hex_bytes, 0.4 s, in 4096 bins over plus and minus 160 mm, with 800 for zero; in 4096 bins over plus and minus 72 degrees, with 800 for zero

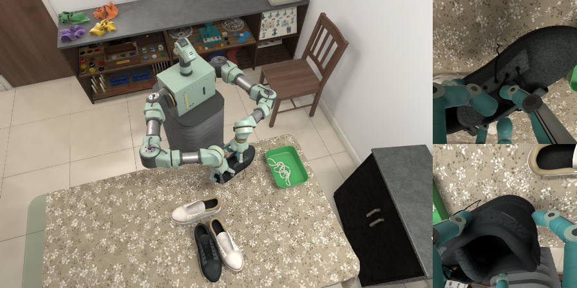R 9 1317 633, 15 98 14, -94 10 33, 91, tips 0 -57 146, 46 22 146, -47 22 147. L 88 1282 712, -9 99 -6, 75 11 65, 9, tips 0 0 147, 16 -9 109, -16 -10 109. Base. Camera 1564, -1 85 52, 100 1 0

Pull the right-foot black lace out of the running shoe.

7FE7FD8018008008007828008008008008008008008008007E47DC8119CD7FA7FEEF58008007F4800800800800800800800800800
